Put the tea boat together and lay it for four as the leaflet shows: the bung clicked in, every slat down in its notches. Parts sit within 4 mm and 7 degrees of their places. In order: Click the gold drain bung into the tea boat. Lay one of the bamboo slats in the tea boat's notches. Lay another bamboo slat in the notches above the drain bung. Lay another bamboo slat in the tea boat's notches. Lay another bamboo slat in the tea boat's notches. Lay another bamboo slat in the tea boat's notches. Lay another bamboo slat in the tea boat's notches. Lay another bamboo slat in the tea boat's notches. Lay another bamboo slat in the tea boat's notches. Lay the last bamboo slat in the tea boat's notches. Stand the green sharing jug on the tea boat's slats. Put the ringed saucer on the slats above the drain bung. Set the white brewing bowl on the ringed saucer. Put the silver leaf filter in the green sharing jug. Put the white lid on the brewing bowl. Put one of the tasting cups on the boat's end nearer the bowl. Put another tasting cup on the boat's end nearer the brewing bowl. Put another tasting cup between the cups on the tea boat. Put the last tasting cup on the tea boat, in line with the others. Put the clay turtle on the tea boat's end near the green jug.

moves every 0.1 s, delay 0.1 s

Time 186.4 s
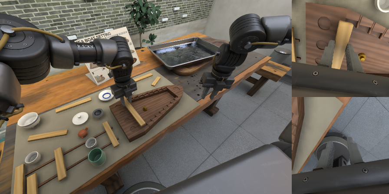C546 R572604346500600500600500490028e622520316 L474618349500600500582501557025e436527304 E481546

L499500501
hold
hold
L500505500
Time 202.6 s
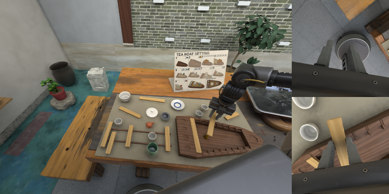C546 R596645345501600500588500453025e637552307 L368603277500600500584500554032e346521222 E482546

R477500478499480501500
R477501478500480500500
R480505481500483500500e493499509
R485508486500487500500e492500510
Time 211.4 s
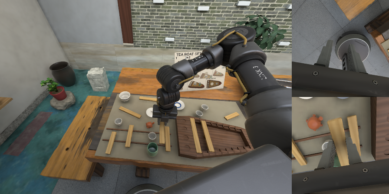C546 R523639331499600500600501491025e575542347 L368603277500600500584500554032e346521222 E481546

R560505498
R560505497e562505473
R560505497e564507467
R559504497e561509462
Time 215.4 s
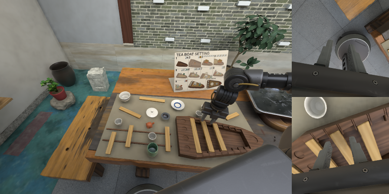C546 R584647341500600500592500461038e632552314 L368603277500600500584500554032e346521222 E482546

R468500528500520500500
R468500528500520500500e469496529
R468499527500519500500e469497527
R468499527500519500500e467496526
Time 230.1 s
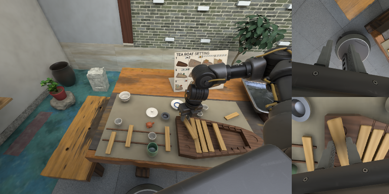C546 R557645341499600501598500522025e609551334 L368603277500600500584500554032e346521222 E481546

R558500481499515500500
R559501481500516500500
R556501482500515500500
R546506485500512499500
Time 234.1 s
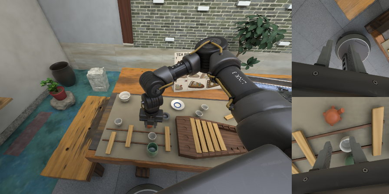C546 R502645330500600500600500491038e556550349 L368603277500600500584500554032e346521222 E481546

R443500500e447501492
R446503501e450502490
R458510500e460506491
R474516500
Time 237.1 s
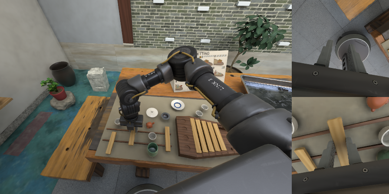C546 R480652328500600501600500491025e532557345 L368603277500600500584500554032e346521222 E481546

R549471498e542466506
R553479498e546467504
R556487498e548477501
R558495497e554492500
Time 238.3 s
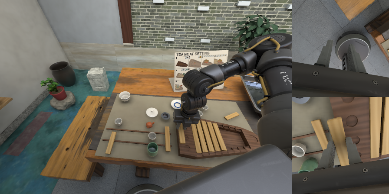C546 R547641326500600500600500491025e597545340 L368603277500600500584500554032e346521222 E482546

R557503498e562508458
R557503497
R558504497
R558504498
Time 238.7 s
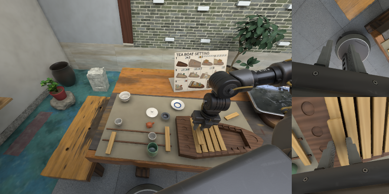C546 R570642325500600500600500491025e622548324 L368603277500600500584500554032e346521222 E482546

R558504498
R557503498
R556503498
R557504498
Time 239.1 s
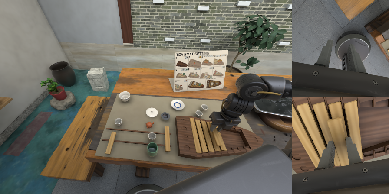C546 R592644324499600500600501491025e641553301 L368603277500600500584500554032e346521222 E481546

R555505498
R545508498
R532510499
R516508500
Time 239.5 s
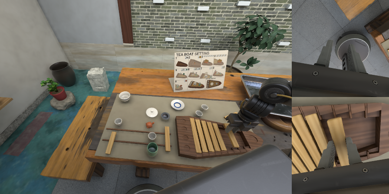C546 R612646324499600500600501491025e649557282 L368603277500600500584500554032e346521222 E481546

hold
hold
hold
hold
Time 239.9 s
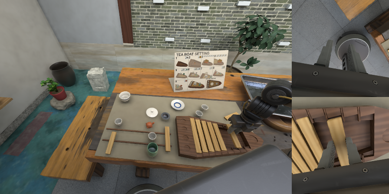C546 R615648323500600500600500491025e650558279 L368603277500600500584500554032e346521222 E481546

R500505500
R499510500
R499512500
R499510501
R500507500
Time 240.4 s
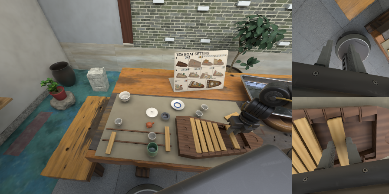C546 R614650323500600500600500491025e649558281 L368603277500600500584500554032e346521222 E481546

R500505499
R500505500
R500503501500500500510
R500501501500500500507
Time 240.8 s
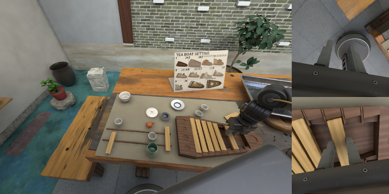C546 R614653323500600500600500491025e649557282 L368603277500600500584500554032e346521222 E481546

hold
R500500500
R500498500
R500490500
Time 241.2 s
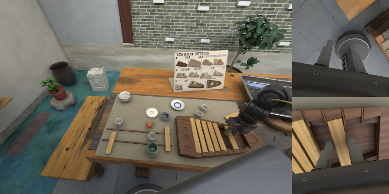C546 R614653324500600500600500491032e649557282 L368603277500600500584500554032e346521222 E481546

R501481501500501500506
R506481508500507500500
R512487516500514500500
R517494521500518500500
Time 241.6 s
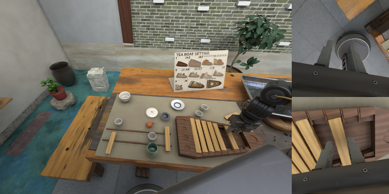C546 R615649324500600500600500490032e649557280 L368603277500600500584500554032e346521222 E481546

R518498523500519500500
R518500523500519500500
R518500523500519500500
R518499522500519500500
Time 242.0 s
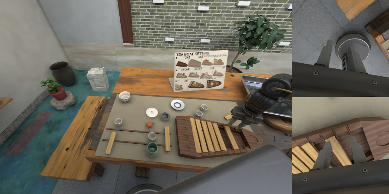C546 R622646333500600500593500464038e648556283 L368603277500600500584500554032e346521222 E481546

R518499522500520499500
R518499523500520499500
R518499523500519499500
R518499523501519500500
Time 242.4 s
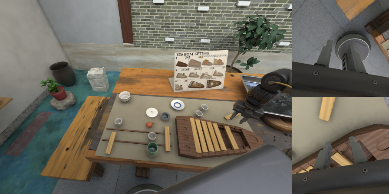C546 R629646342500600500580500440038e646555289 L368603277500600500584500554032e346521222 E481546

R517499522501519500500
R517500523500520500500
R518500523500520499500
R518501523500519499500
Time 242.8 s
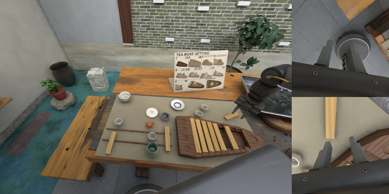C546 R635646350499600500565501424038e644555295 L368603277500600500584500554032e346521222 E481546

R517504521500518500500
R514511516500514500500
R509517511500510499500
R504513505
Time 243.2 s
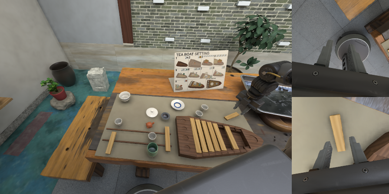C546 R642647358499600500543500410038e639555303 L368603277500600500584500554032e346521222 E481546

R501506502
R500500500501500500500
hold
hold
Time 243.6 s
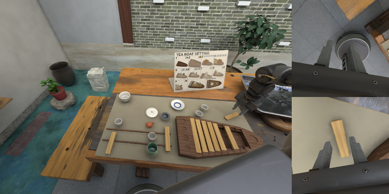C546 R643651360500600500537500407038e638556306 L368603277500600500584500554032e346521222 E481546

R495508498
R491516497
R492522497
R496521499
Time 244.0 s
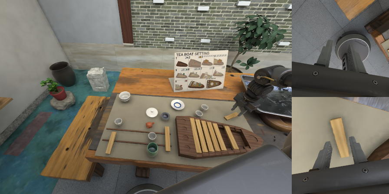C546 R642654360500600500537500407038e638557305 L368603277500600500584500554032e346521222 E481546

R499516499
R500509500
R500504500
R500502500
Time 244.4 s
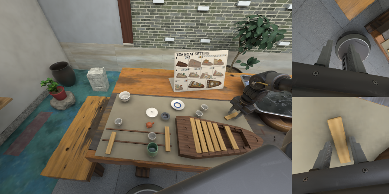C546 R641661360500600500537500407038e637559307 L368603277500600500584500554032e346521222 E481546

hold
hold
R500500500500500500478
hold
hold
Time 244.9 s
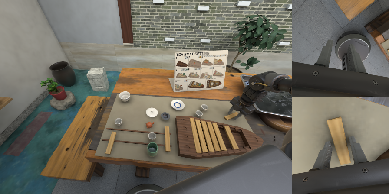C546 R641661360500600500537500407038e637559307 L368603277500600500584500554032e346521222 E481546

hold
hold
hold
R500498500
R500492500
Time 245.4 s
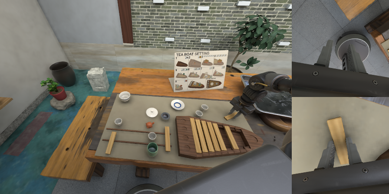C546 R641661360500600500537500407025e636559307 L368603277500600500584500554032e346521222 E481546

R500485499500499500500
R498475491500493500500
R495469483500487500500
R494470477500483500500
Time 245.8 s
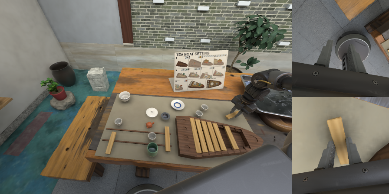C546 R640656358500600500540500409025e638557304 L368603277500600500584500554032e346521222 E481546

R494476475499482500500
R494486475499481500500
R493493476499481501500
R493497476500481501500
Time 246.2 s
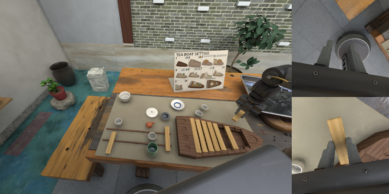C546 R638646350501600500561500421025e645555294 L368603277500600500584500554032e346521222 E481546

R493498475500481500500
R494499475500481500500e507505477
R494500475500481500500e506507478
R493500475500481501500
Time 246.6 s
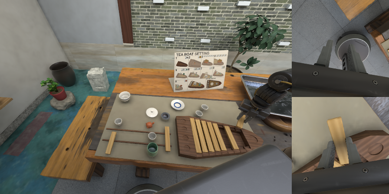C546 R636645340501600501579500439025e648555285 L368603277500600500584500554032e346521222 E481546

R493500476500481500500
R494500475499481500500
R494500475499481500500e505495482
R493500475500481500500e505491482
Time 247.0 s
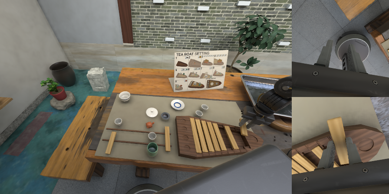C546 R633645330500600500592500462025e650557276 L368603277500600500584500554032e346521222 E481546

R493501476500482500500e504491484
R494504480500485501500e503494487
R496507485500488501500e502495491
R498507492500493500500
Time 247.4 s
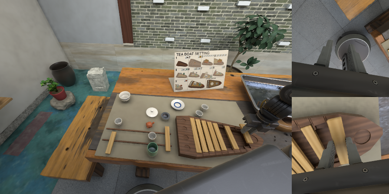C546 R631646321500600500599500485025e652554270 L368603277500600500584500554032e346521222 E481546

R500503497
R500500500
hold
hold
R500505500
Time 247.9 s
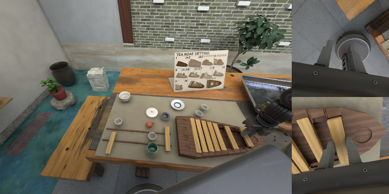C546 R630648319500600500600500491025e652554268 L368603277500600500584500554032e346521222 E481546

R499510500
R499511499
R500509499
R500507500
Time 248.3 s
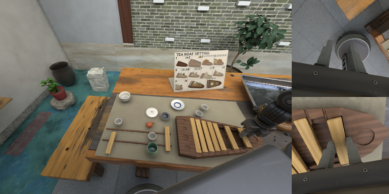C546 R630650319500600500600500491025e652554270 L368603277500600500584500554032e346521222 E481546

R500505500
R500503500
R500502500500500500510
R500501500500500500507
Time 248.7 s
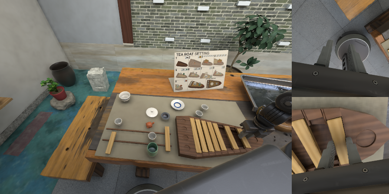C546 R630653319500600500600500491025e652554270 L368603277500600500584500554032e346521222 E481546

hold
hold
R500498500
R500490500
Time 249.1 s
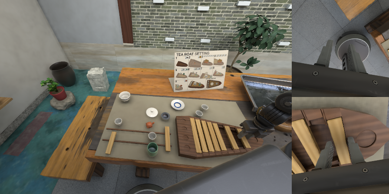C546 R630653319500600500600500491032e652554271 L368603277500600500584500554032e346521222 E482546

R497482500500500500506
R480482502
R460487503
R447493505
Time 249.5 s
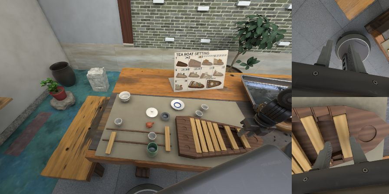C546 R625647320500600501600500491038e652553270 L368603277500600500584500554032e346521222 E481546

R445497506
R444499506
R445499505
R443498504
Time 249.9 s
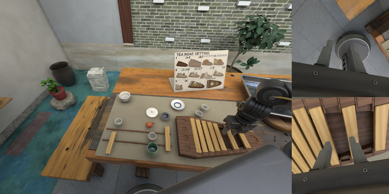C546 R604646321501600500600500491038e648555284 L368603277500600500584500554032e346521222 E482546

R444498505
R444499505e468503557
R444499506e462501558
R444498506e456495558
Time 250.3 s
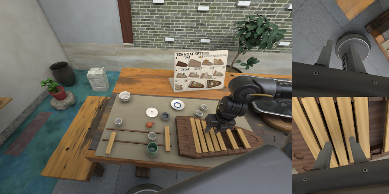C546 R585645323500600500600500491038e638557305 L368603277500600500584500554032e346521222 E481546

R444499504e448489557 Le500499499
R444498504e442482555 Le500499499
R445498505e439485548
R444497505e438491541
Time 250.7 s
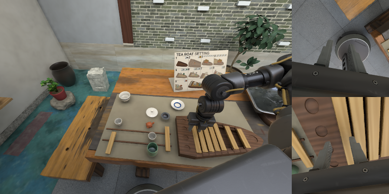C546 R563645325500600500600500491038e618553328 L368603277500600500584500554032e346521222 E481546

R444499505e438496535
R445501505e440499528 Le500502501
R447504505e443503523
R460511503e456509515
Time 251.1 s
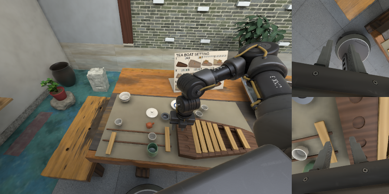C546 R538645327500600500600500491038e593551342 L368604277500600500584500554032e346521222 E481546

R475515502
R490514501
hold
hold
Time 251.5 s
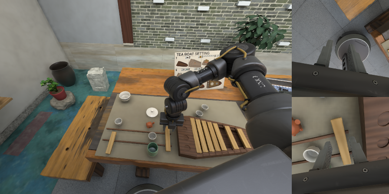C546 R529649328501600500600499491038e580555346 L368603277500600500584500554032e346521222 E482546

hold
hold
R499508496
R499516493
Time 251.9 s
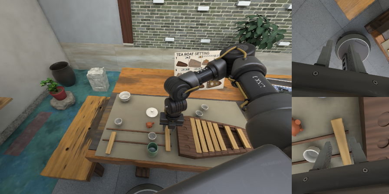C546 R529649328500600500600500491038e580555346 L368603277500600500584500554032e346521222 E481546

R500523493
R500521498
R500516500
R500509500
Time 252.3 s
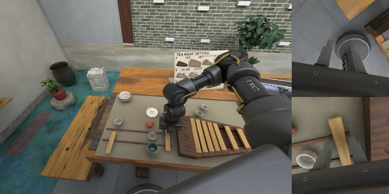C546 R529658326500600500600500491038e579561346 L368603277500600500584500554032e346521222 E481546

hold
hold
R500500500
R500501500500500500478
hold
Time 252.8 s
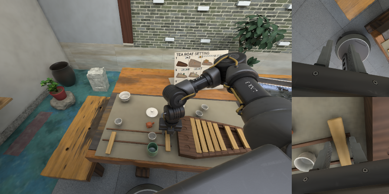C546 R529659326500600500600500491038e579563346 L368603277500600500584500554032e346521222 E481546

R500500500
hold
hold
hold
R503492500
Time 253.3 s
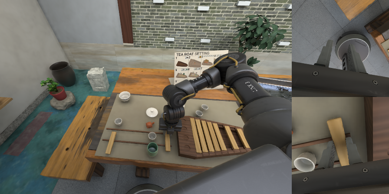C546 R529659326500600500600500491025e579563346 L368603277500600500584500554032e346521222 E481546

R507479500
R518468500
R532465499
R546472499e552476482
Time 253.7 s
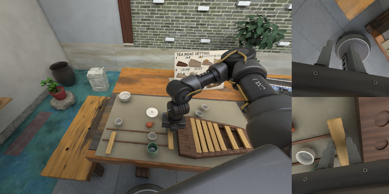C546 R533651326500600501600500491025e583558346 L368603277500600500584500554032e346521222 E481546

R556484499e564485473
R561494499e569494465
R562498499e569498458
R561498500
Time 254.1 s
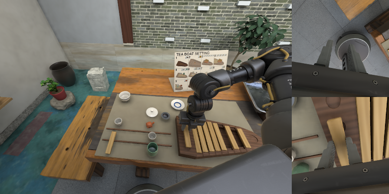C546 R555644326500600500600500491025e606551336 L368603277500600500584500554032e346521222 E481546

R561500499
R561501499
R561500500
R561500500
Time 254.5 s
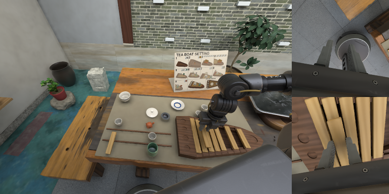C546 R579645326500600500600500491025e631553315 L368603277500600500584500554032e346521222 E482546

R561500499
R555503499
R544508499
R528510500
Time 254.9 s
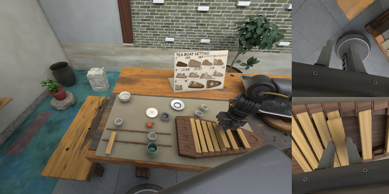C546 R601646326500600500600500491025e645555293 L368603277500600500584500554032e346521222 E481546

R513506501
hold
hold
hold
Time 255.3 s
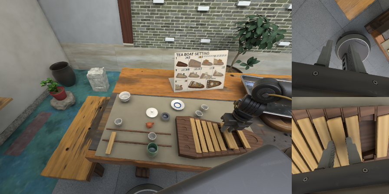C546 R607648326500600500600500491025e647556287 L368603277500600500584500554032e346521222 E481546

R500506500
R500512500
R500512500
R500507500
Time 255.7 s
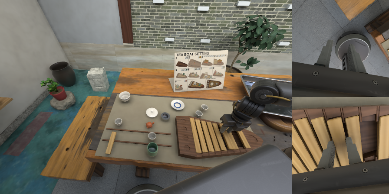C546 R607651326500600500600500491025e647556288 L368603277500600500584500554032e346521222 E481546

R500503500
R500502500500501500510
R500501500500500500507
hold
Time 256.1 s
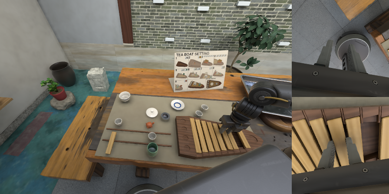C546 R607652326500600500600500491029e646556289 L368603277500600500584500554032e346521222 E481546

hold
R500498500
R500492500
R496485500500501500506
